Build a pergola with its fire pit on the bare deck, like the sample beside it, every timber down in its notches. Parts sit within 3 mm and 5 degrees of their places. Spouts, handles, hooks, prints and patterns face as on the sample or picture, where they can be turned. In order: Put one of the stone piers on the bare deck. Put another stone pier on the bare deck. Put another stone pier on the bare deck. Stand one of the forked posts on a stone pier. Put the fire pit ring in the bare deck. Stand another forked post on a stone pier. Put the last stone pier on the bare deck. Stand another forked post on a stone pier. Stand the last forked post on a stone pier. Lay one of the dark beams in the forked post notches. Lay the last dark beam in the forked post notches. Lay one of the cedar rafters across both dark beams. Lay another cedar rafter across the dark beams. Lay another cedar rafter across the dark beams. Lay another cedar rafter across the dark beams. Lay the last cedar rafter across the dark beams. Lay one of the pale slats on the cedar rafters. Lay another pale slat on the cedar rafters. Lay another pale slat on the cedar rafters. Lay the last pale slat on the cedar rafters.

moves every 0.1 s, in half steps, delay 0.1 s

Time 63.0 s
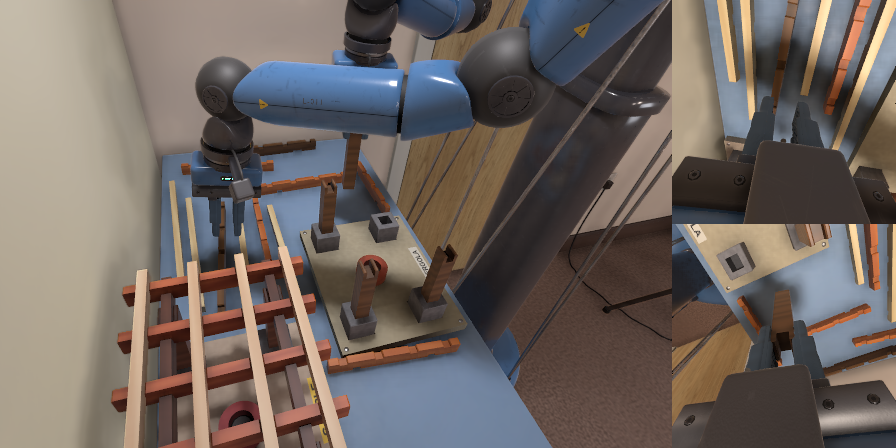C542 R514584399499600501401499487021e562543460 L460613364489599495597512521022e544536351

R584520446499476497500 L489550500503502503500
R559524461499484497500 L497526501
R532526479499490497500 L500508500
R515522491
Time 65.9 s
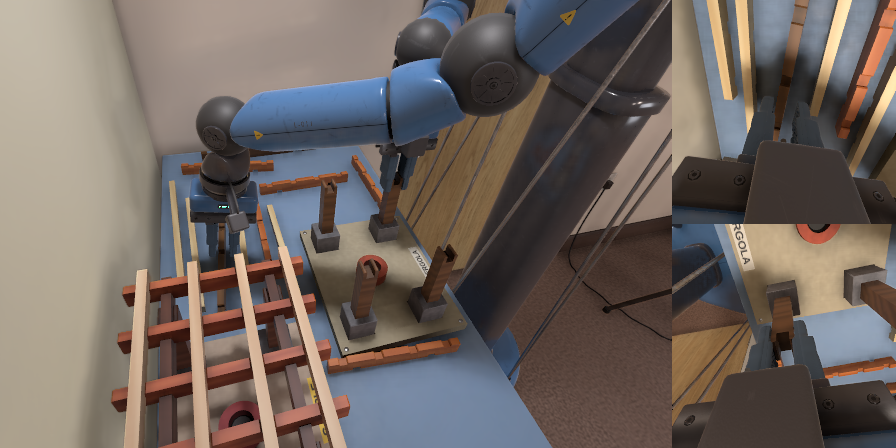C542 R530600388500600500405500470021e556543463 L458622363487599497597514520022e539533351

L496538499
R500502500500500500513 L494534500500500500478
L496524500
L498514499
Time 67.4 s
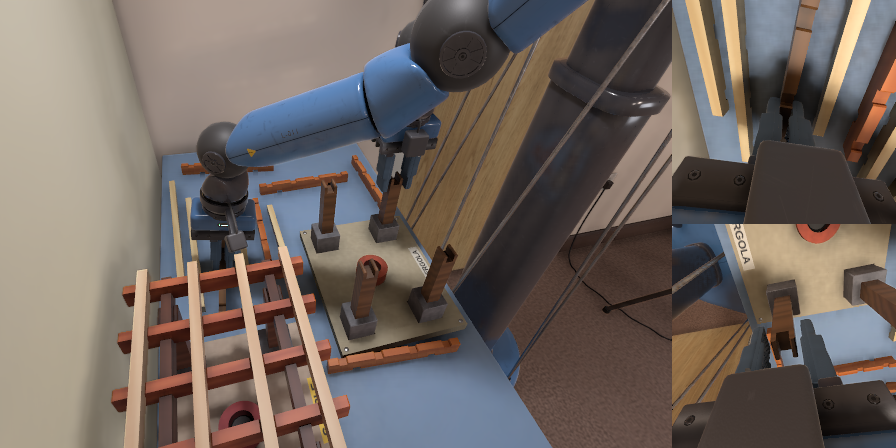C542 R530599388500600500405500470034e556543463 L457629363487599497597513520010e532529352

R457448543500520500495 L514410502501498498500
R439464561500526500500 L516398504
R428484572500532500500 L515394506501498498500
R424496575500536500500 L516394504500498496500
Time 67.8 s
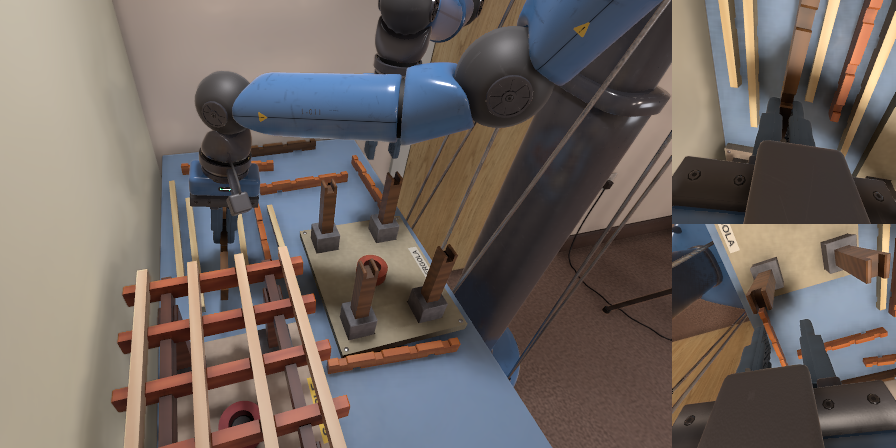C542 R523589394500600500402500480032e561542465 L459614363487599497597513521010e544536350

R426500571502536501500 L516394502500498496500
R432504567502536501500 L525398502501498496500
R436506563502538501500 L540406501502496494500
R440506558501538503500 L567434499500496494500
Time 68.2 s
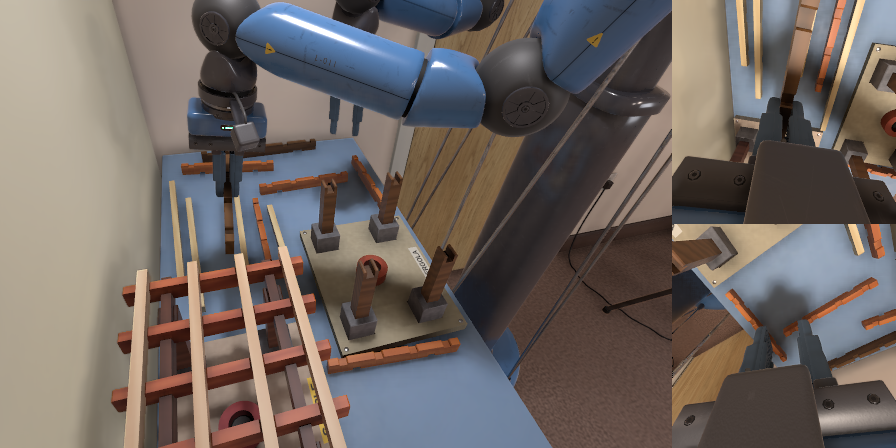C542 R505588412501600499400501509029e568542460 L464588364489599498597511523010e549538349

R443506555501538503500 L591462498500496496500
R446510554502538501500 L607484498500496496500
R447510552502538501500 L609496497502496494500
R447512552502538501500 L610502495502498494500
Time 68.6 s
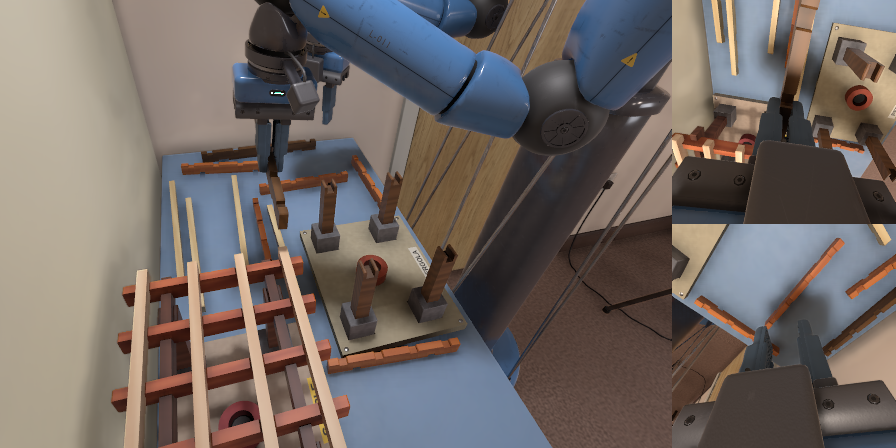C542 R493589424500600499407501537029e567543452 L483578364492600498596508526010e562542347

R447514552502538501500 L610502495500498494500
R446518554502538501500 L609502497500496494500
R444522553502538501500 L608504499
R443528555502538501500 L608510499501498496500
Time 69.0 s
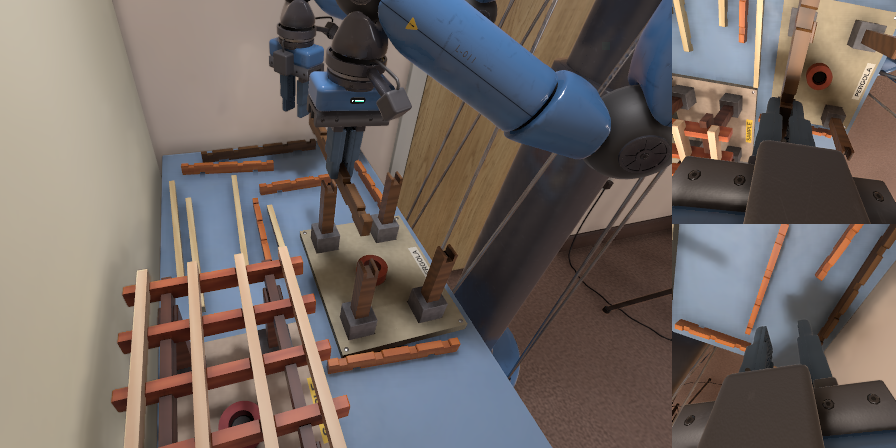C542 R482593436500600499422501562029e560544447 L507578363496600499596504528010e582545343

R443536557502536501500 L607514496501498496500
R440548558502536501500 L601526496501498496500
R441560556502536501500 L590538497
R451576547500534500500 L559546498
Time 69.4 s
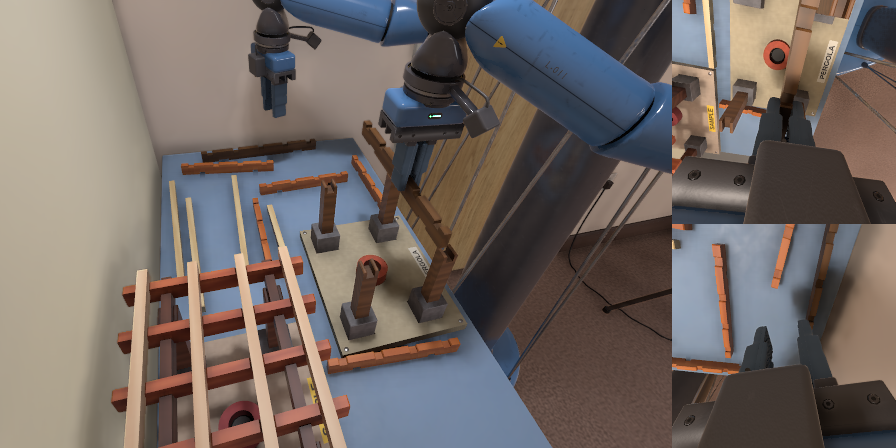C542 R469601448500600500442500582029e549545445 L530581362498600499595502530010e604542334

R462586536499530502500 L527546498501498498500
R476578523501524503500 L509530499
R487560510502516501500 L502510501
R497534503502508501500
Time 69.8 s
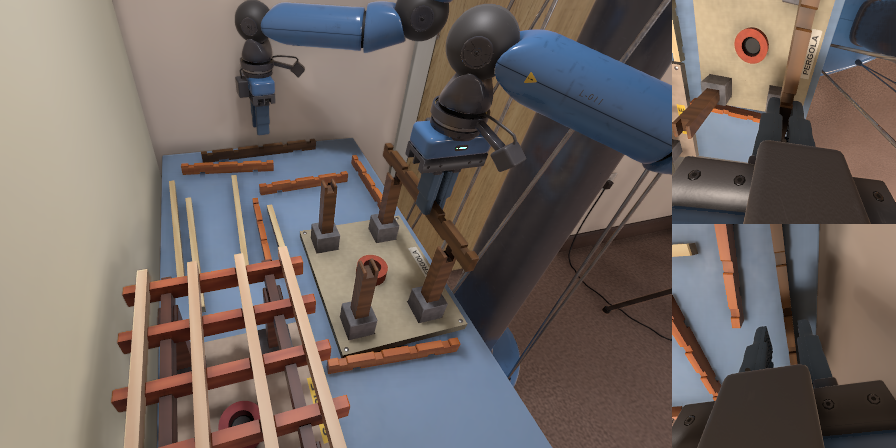C542 R461618457500600500462500593029e538544447 L538590361499600500595501531010e612539329

hold
hold
hold
R500500500
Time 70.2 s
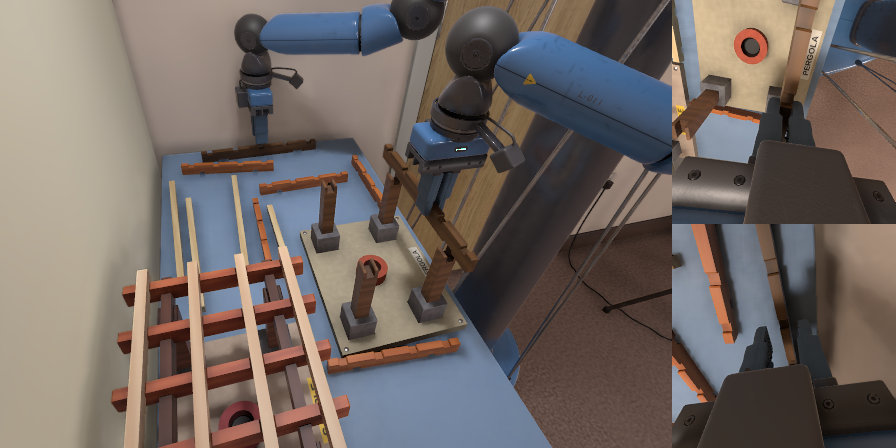C542 R460622457500600500466500594029e537544447 L539590361499600500595501531010e612539329

L498502499
L498506499
L500508500
L500510500
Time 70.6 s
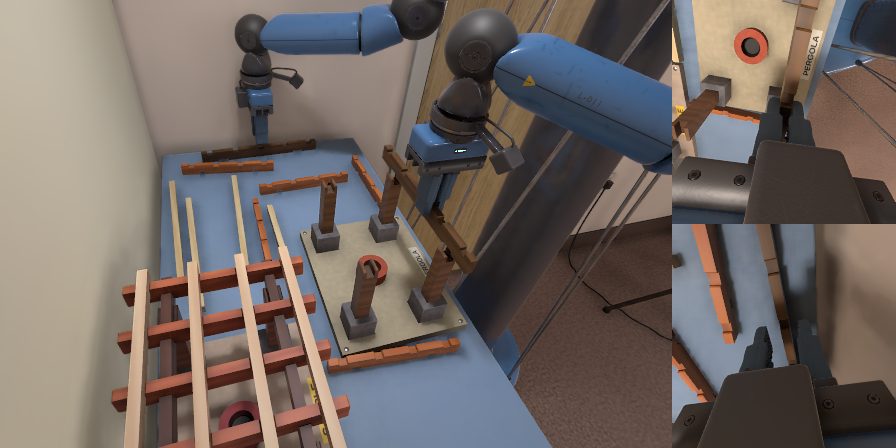C542 R460622457500600500466500594029e537544447 L538591361499600500595501531010e612539330

L500510500
L500510500
L500508500
L500508500
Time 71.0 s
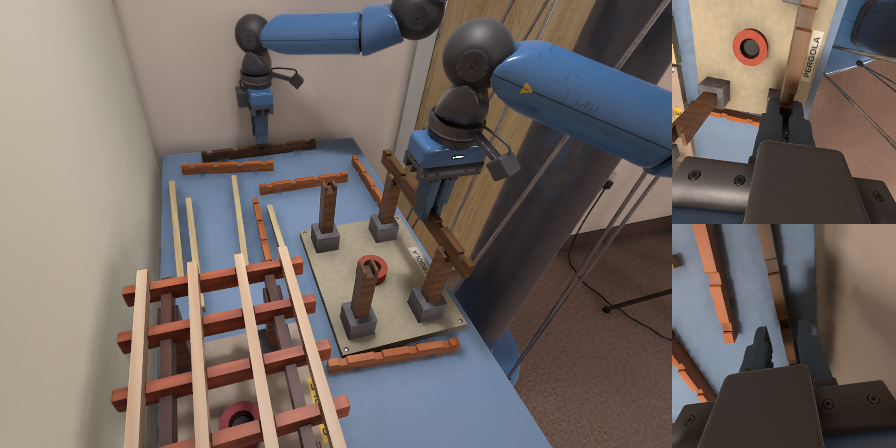C542 R460622457500600500466500594029e537544447 L538593361499600500595501531010e612539329

L500510500
L500510500
L500510500
L500508500
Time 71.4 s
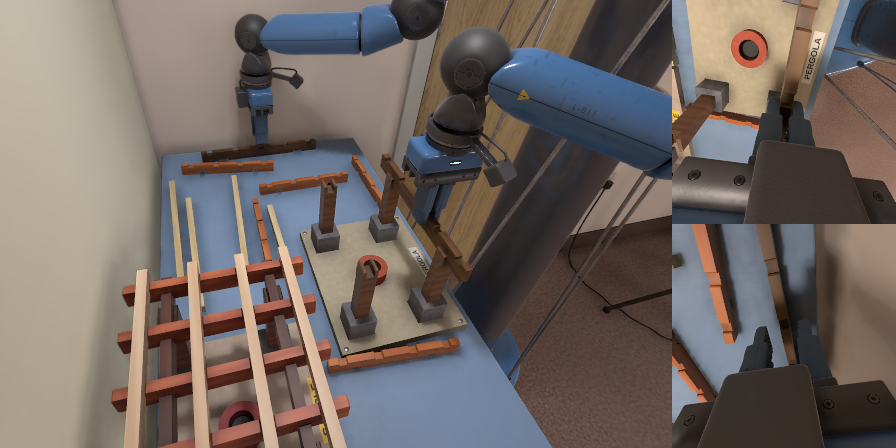C542 R460622457500600500466500594029e537544447 L538595361499600500595501531010e612539329

L500504500
hold
hold
R500514500
R498530499
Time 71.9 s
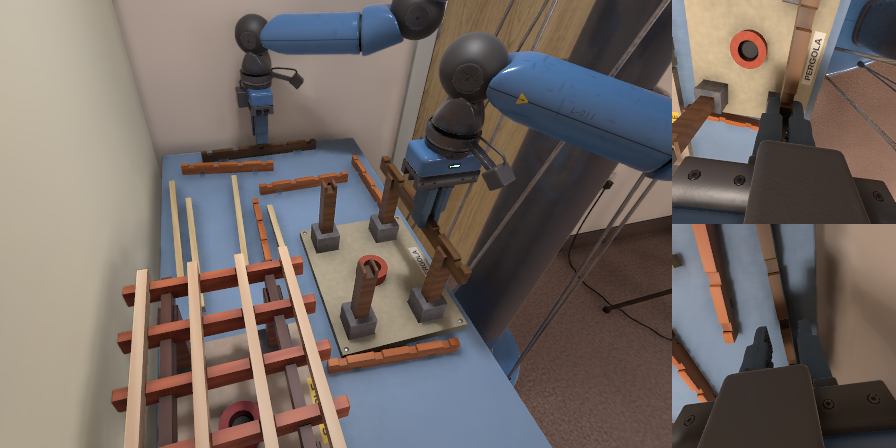C542 R460622457500600500466500594029e537544447 L538596361499600500595501531010e612539330

R498536499
R500534500500500500471 L500502500500502500513
R500526500
R500514500 L500502500500500500500
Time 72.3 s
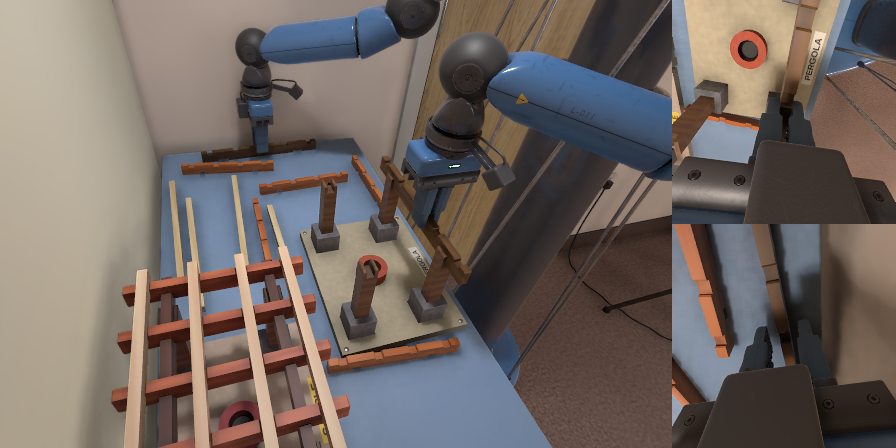C542 R460630457500600500466500594029e535544447 L538596361499600500595501530010e612539329

R500506500
hold
hold
hold
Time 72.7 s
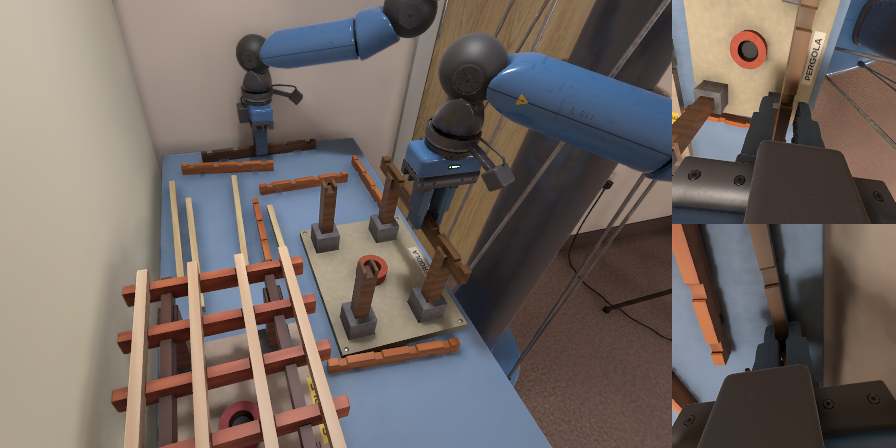C542 R460631457500600501466500594010e534543447 L538597361499600500595501530023e612539330

hold
hold
R501478498499498502500 L502478501
R501452496499494502500 L501454496500500500495
R506426490500488500500 L500432478
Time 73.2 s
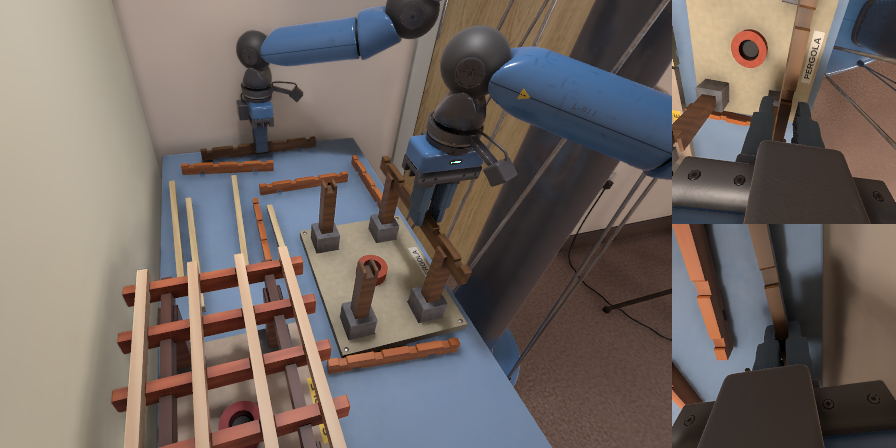C542 R460630457500600500465500594010e535544447 L538595361499600500595501530023e612539329

R510408480501480498500 L498422456
R517404468501476498500 L498434430
R522408455498474499500 L498452409
R530420441498470499500 L496470397
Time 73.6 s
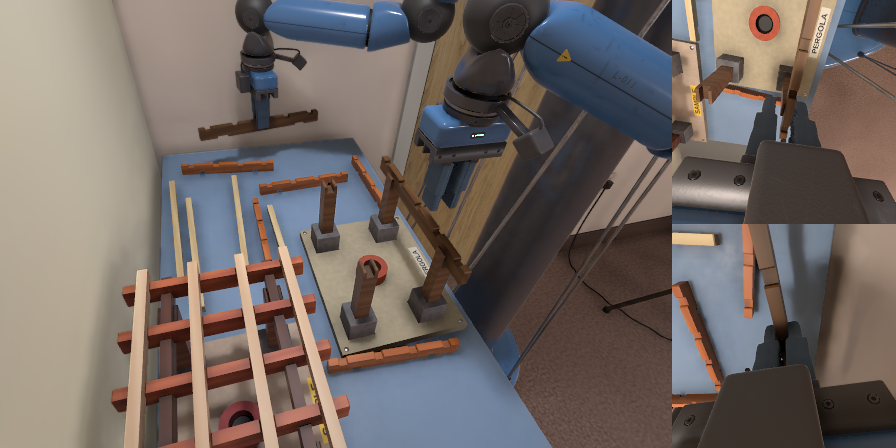C542 R463609451500600501451499587010e542544446 L538579349499600500595501530018e615538336

R534428432501466498500 L495482390
R536440426501464498500 L496490388498502499500
R538452423498464499500 L496498388
R538460423498464499500 L495508390498502499500
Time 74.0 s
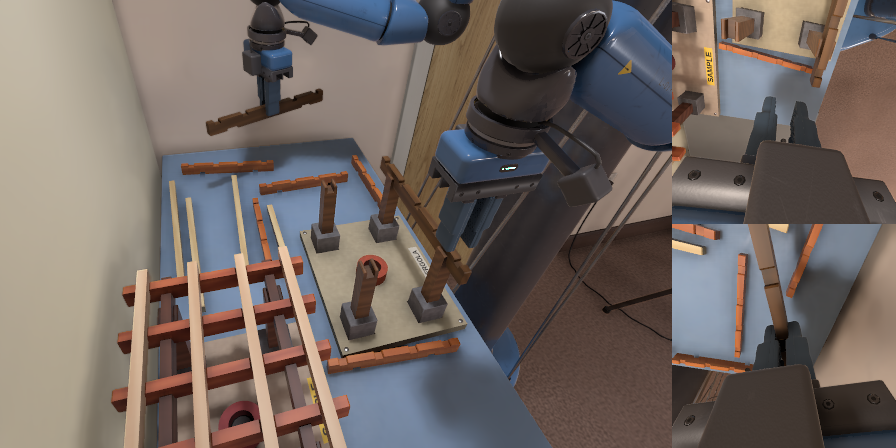C542 R470594436500600501430499572010e549545445 L537575326499600501596501529018e610540351

R537468424498464499500 L496518399499502497500
R537474424501464498500 L498526426
R537480424501462498500 L498532456
R536482426498462499500 L499522480
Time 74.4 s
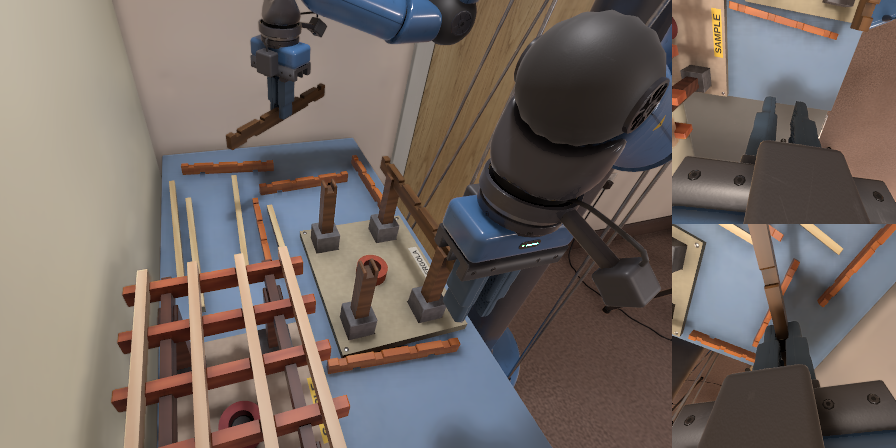C542 R478587420500600501414499550010e552545446 L536579307500600501596499529018e597543354

R538484427498464499500
R540486423498464499500
R539490421498464499500
R540492417500464500500
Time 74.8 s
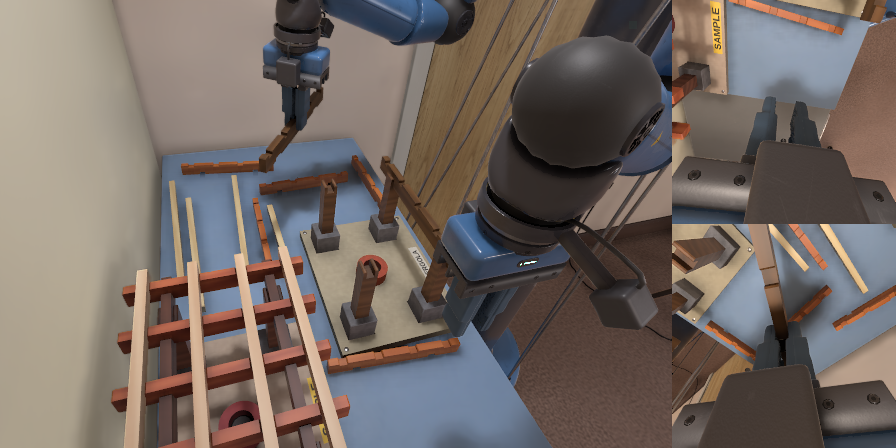C542 R486584403499600500403499524010e551545446 L536581306500600500596500529018e596543354

R542492411500464500500
R545494406498464499500
R546496402499464497500
R548498403501468498500
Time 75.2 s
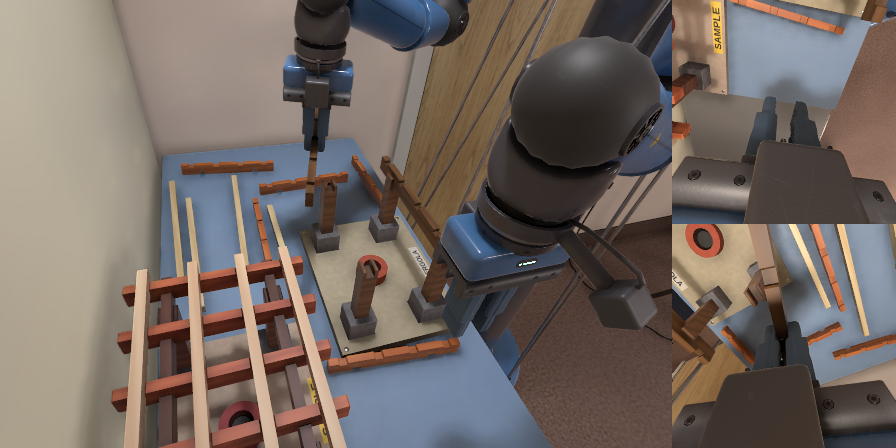C542 R496582384499600500400499497010e547545443 L536581306500600500596500529018e596543354

R548502403500472500500
R545512404498474499500
R542524413498476499500
R528536440498484499500
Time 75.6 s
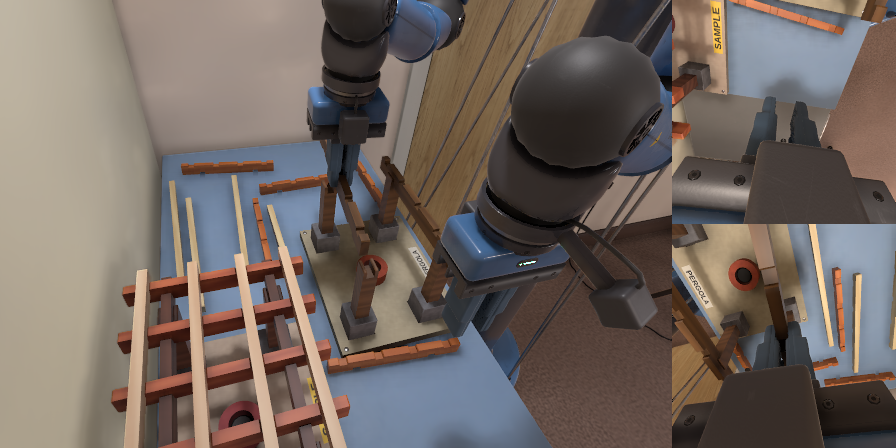C542 R505584363500600501403500476010e542544433 L536581306500600500596500529018e596543354

R514540471498492499500
R506526491498496499500
R501508498
hold
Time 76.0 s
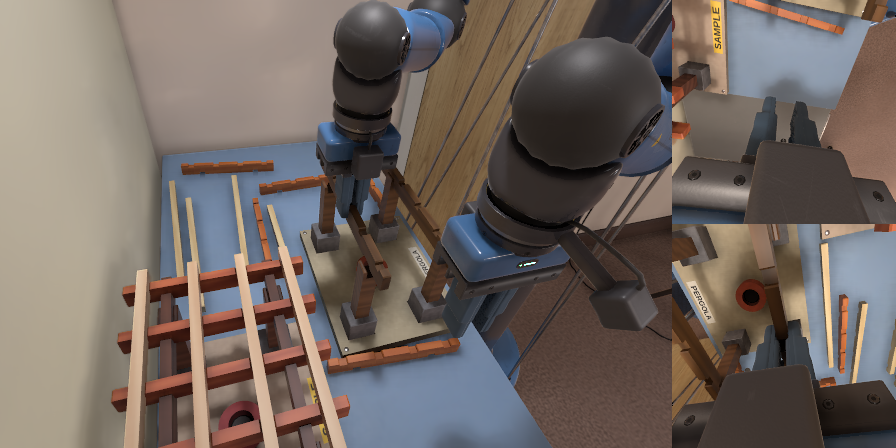C542 R508590357500600500405500470010e542543429 L536581306500600500596500529018e596543354

hold
R501500498
R500504500
R500506500
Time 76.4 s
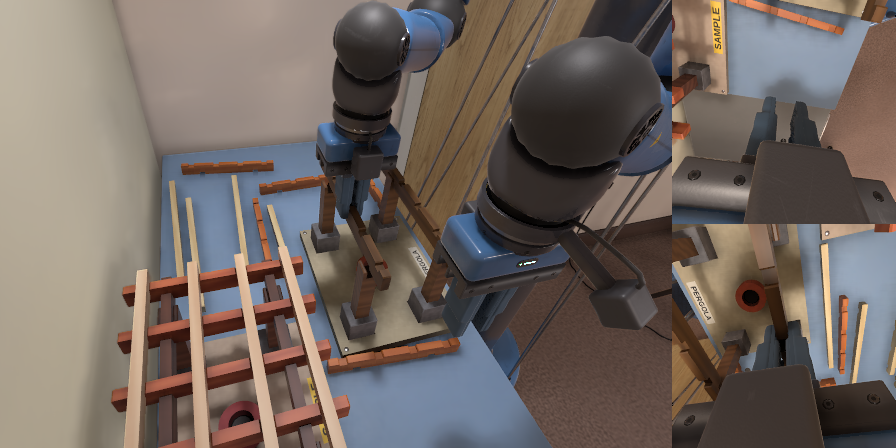C542 R508591357500600500404500470010e542543429 L536581306500600500596500529018e596543354

R499508502
R500510500
R500510500
R500508500
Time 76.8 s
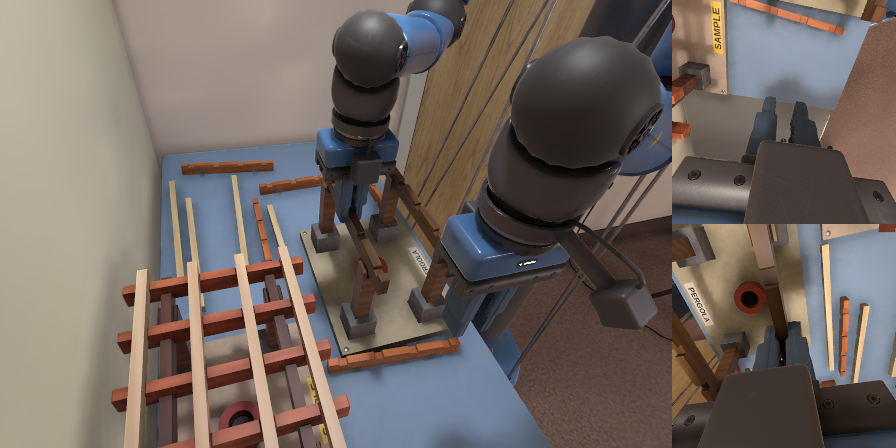C542 R508593357500600500404500470010e542543429 L536581306500600500596500529018e596543354

R500508500
R500510500
R500510500
R499510502
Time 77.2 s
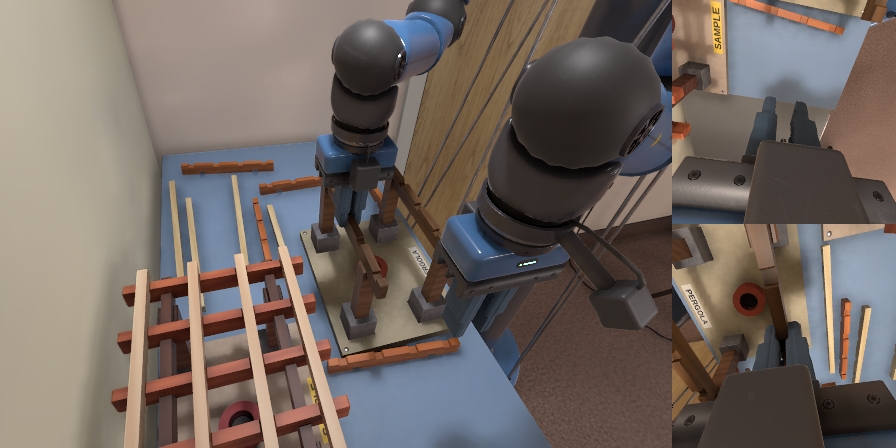C542 R508595357500600500404500470010e542543429 L536581306500600500596500529018e596543354

R499508502
R500508500
hold
hold
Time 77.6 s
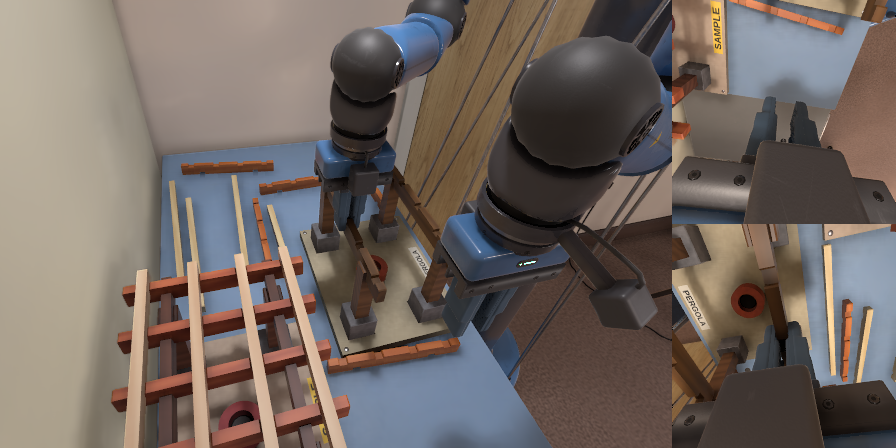C542 R508597357500600500404500470010e542543429 L536581306500600500596500529018e596543354

R502502501500500500513
hold
R500502500
hold
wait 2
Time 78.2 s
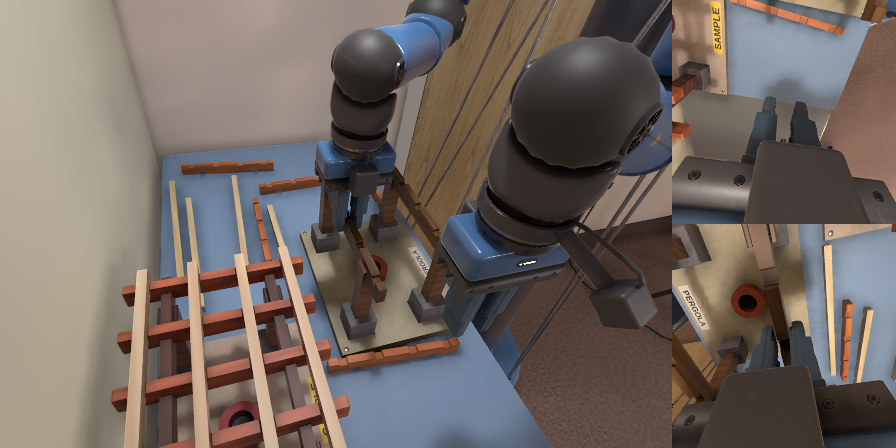C542 R508597357500600500405500470023e542543429 L536581306500600500596500529018e596543354

R500496500
R502476501
R502454505500500500506
R506440528
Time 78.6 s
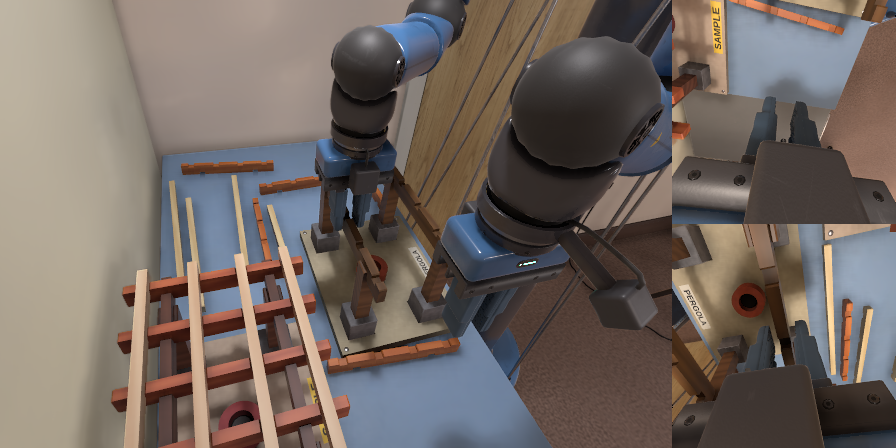C542 R508595357500600500404500470023e542543429 L536581306500600500596500529018e596543354

R514438557
R520456584500498500500
R524478600
R525494609
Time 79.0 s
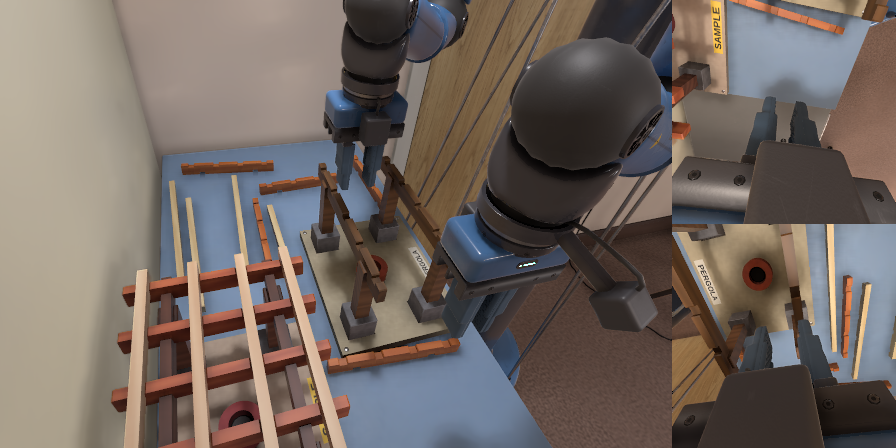C542 R511583368500600500405500470029e546544438 L536581306500600500596500529018e596543354

R525504609
R526512606
R525518605
R523526602
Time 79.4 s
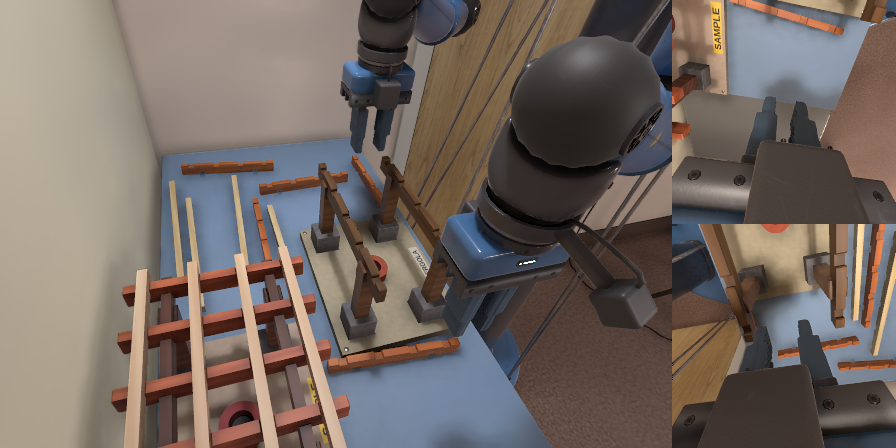C542 R517583392500600500405500470029e557543458 L536581306500600500596500529018e596543354

R524536600502498501500
R524548596
R521560586
R518574574
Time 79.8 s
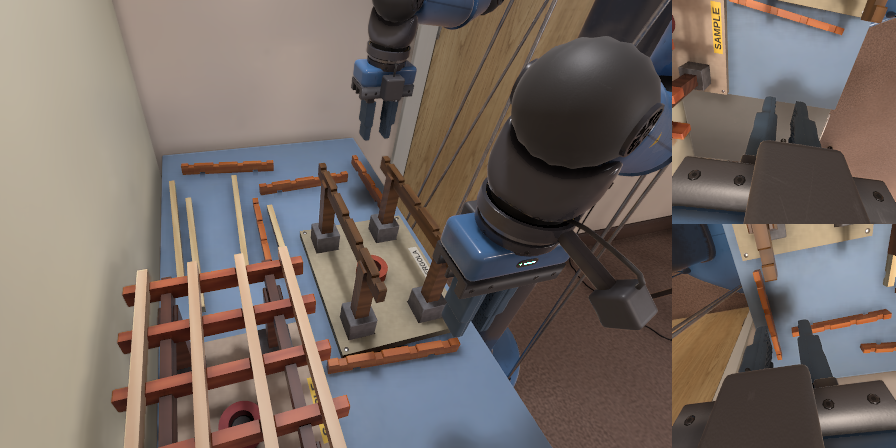C542 R522591414500600500405500469029e575536474 L536581306500600500596500529018e596543354

R514584562500500500500
R510592545
R507594531
R504578517
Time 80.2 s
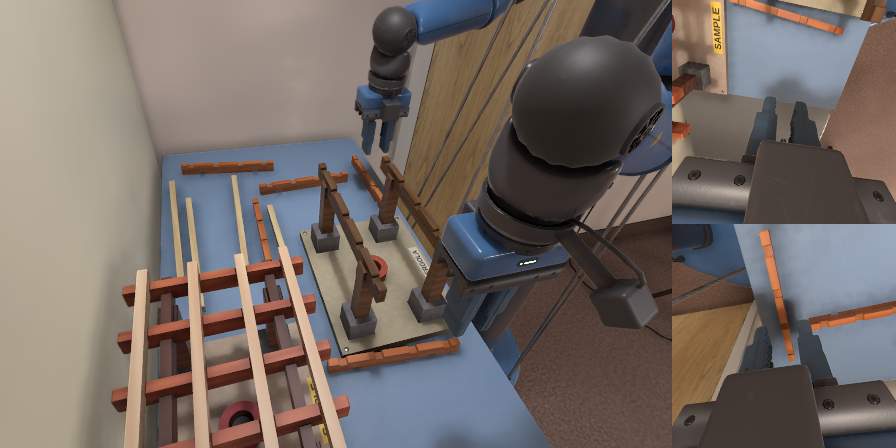C542 R526609428500600500405500469029e588531473 L536581306500600500596500529018e596543354

R501556507
R499530504500498500500
hold
hold
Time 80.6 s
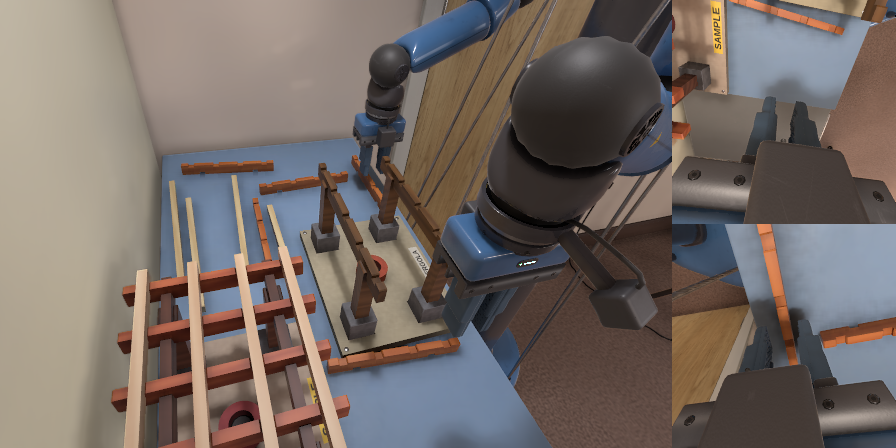C542 R526622430500600500405500468029e588532470 L536581306500600500596500529018e596543354

hold
R500514500
R500528500
R500534500
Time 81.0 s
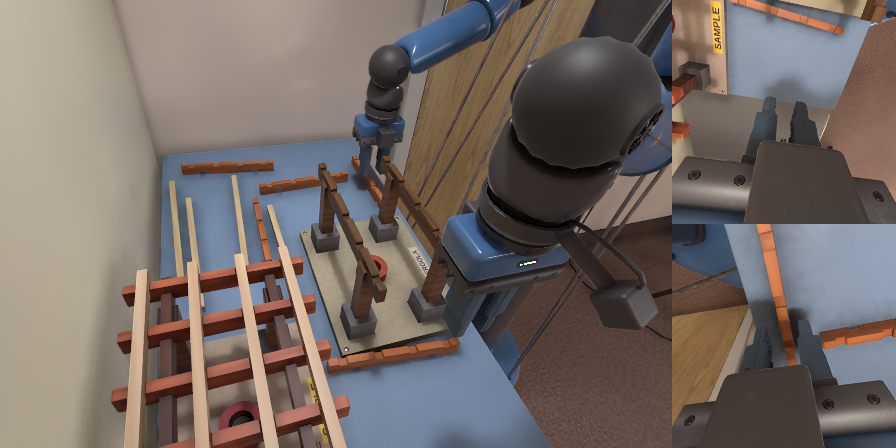C542 R526624430500600500405500468029e588533470 L536581306500600500596500529018e596543354

R498534499500500500471
R500526500
R502514501
R500506500
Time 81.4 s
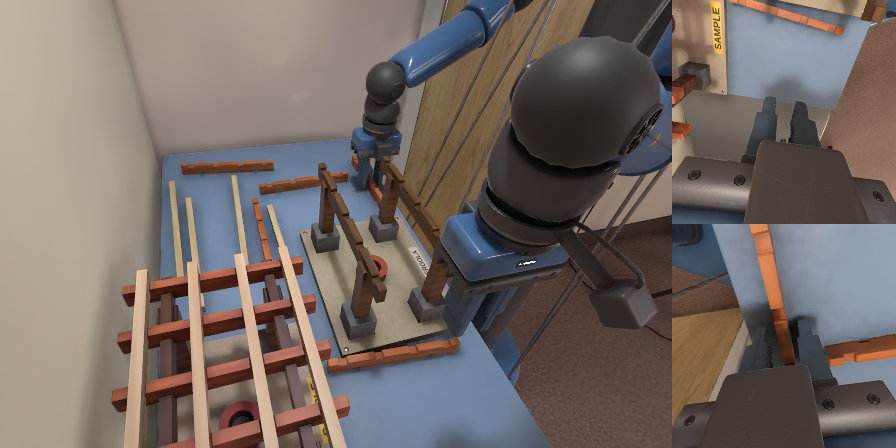C542 R526631430500600500405500468025e585534468 L536581306500600500596500529018e596543354

hold
hold
hold
hold
hold
